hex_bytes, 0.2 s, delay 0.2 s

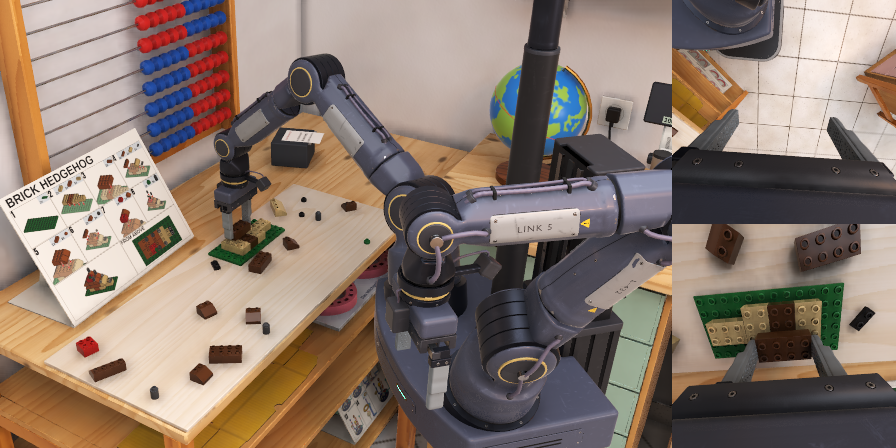R -224 965 1651, 0 100 0, -49 0 -87, 62. L 119 683 805, 0 100 0, 26 0 -97, 110. Base. Camera 1021, 1 50 87, 100 -1 0

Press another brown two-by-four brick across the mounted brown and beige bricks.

80880385980080080085B80580A801800800800000800800800
